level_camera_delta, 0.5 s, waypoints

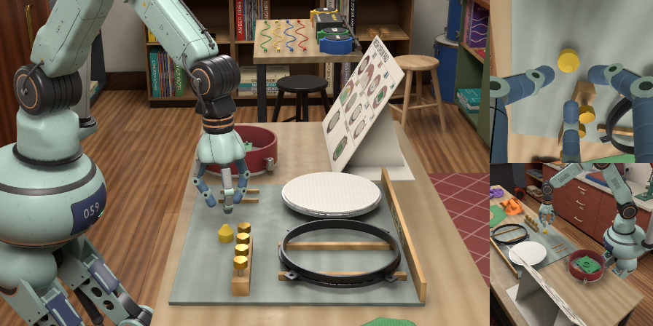R -55 595 1254, 4 100 -3, 95 -5 -31, 40, tips 0 -28 147, 24 13 147, -24 14 146. Base. Camera 1538, -1 38 93, 100 3 0

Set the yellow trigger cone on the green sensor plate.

R499515492503506504499t500500500i500500500m500500500 B500500500
